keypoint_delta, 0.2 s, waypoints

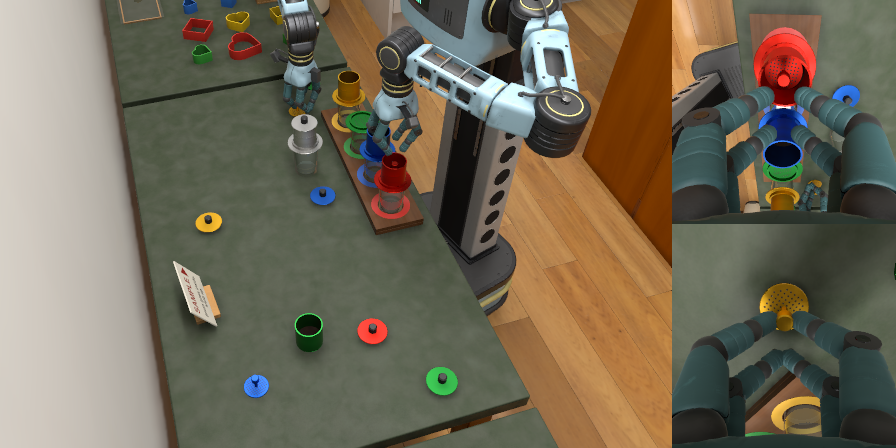R -83 1095 1390, 0 100 0, 58 0 81, 8, tips 18 -11 130, 19 13 131, -19 4 131, -19 -7 130. L 117 938 1069, 0 100 0, -95 0 -31, 15, tips 19 16 131, 19 -16 131, -19 -14 131, -19 14 131. Base. Camera 1128, 0 74 67, 100 0 0

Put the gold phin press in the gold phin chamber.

R500500500505500507495500493t500512495i500481491m500482489r500517490 L500495500497499499505499502t500500500i500500500m500499500r500501500 B500500500
